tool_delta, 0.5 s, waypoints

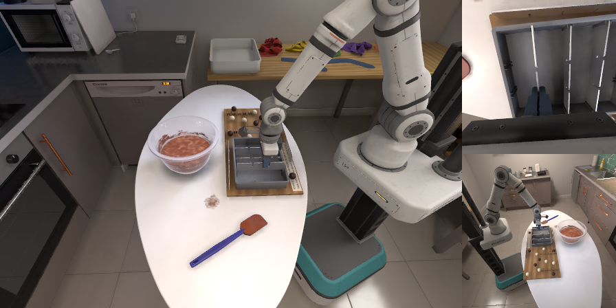R 130 606 591, 1 100 0, -4 0 100, 1. Base. Camera 688, 0 69 73, 100 -1 0

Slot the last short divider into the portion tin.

R500500512500500500499 B500500500
